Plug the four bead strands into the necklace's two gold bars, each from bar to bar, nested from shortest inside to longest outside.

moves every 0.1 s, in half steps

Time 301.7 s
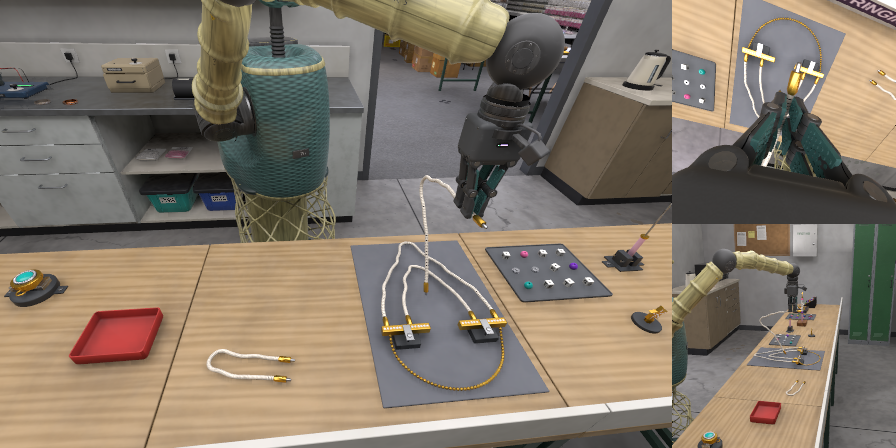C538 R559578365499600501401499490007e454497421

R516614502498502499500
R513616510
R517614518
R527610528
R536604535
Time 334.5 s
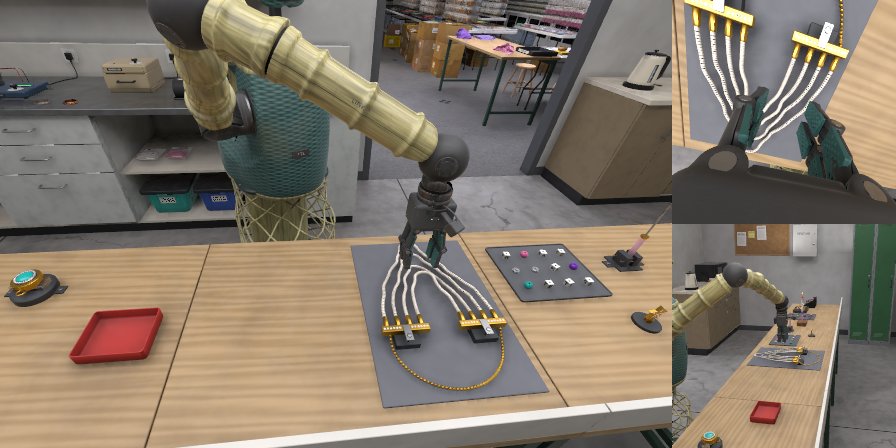C538 R547619378500600498400500491050e439511401

done
